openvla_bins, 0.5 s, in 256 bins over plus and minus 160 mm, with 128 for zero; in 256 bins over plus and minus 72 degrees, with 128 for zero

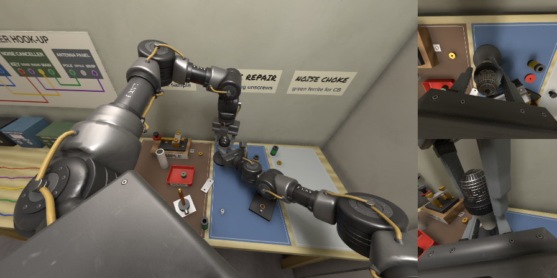R 73 44 727, -44 -41 80, 89 -31 33, 33. L 73 14 692, 0 72 69, 95 21 -22, 64. Base. Head 39 44. Camera 618, 0 -72 -69

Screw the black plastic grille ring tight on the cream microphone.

128 128 128 128 128 128 0 128 128 128 128 128 128 43 128 128 128 128 128
